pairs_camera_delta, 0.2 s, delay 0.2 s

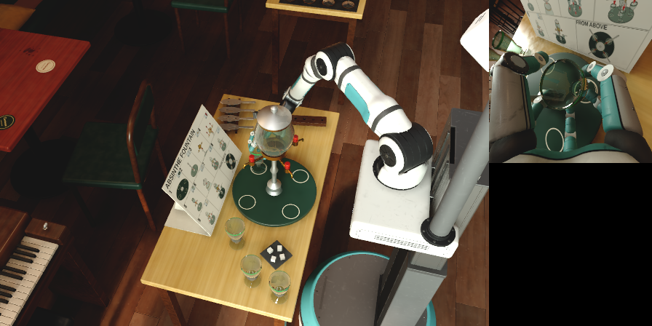R 62 -50 1948, -52 83 19, 50 11 86, 74, tips 0 -65 147, 39 -11 150, 21 28 146, -21 28 147, -39 -11 150. Base. Camera 1609, -5 -62 -78

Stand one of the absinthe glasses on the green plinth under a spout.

position x=+0 y=+4 z=+5 rotation rx=+0.0 ry=+0.0 rz=+0.1 grip=-1 thumb thumb_x=+0 thumb_y=+0 thumb_z=+0 index index_x=-8 index_y=+0 index_z=-2 middle middle_x=-1 middle_y=-1 middle_z=+0 ring ring_x=+1 ring_y=+0 ring_z=+0 little little_x=+8 little_y=+1 little_z=-2 | base forward=+0 left=+0 turn_left=+0.0
